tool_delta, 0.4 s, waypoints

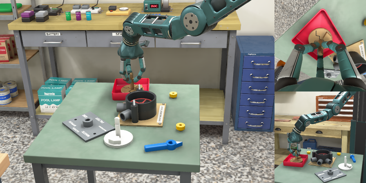R -45 564 1313, 0 100 0, 31 0 -95, 9, tips 0 -11 151, 12 7 152, -12 7 152. Base. Camera 1485, -2 43 90, 100 4 0

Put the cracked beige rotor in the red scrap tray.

R500500502500500500507t500497500i504502500m496502500 B500500500
